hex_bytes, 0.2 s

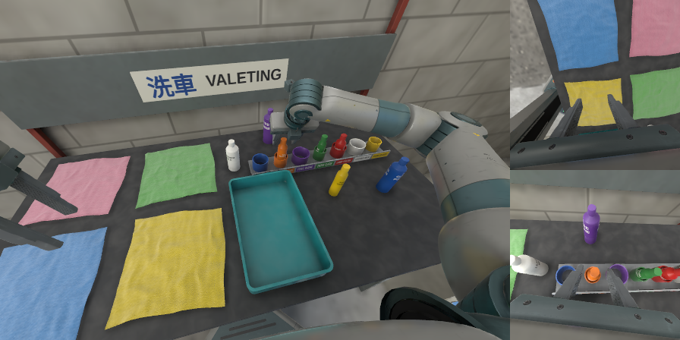R 103 447 540, -4 87 50, 100 0 8, 56. L -369 346 169, 14 99 3, -21 0 98, 61. Base. Head -12 48. Camera 574, 0 74 67, 100 0 0

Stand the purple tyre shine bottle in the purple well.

83F7FC78680080080090280080080080080080085E800800800800800
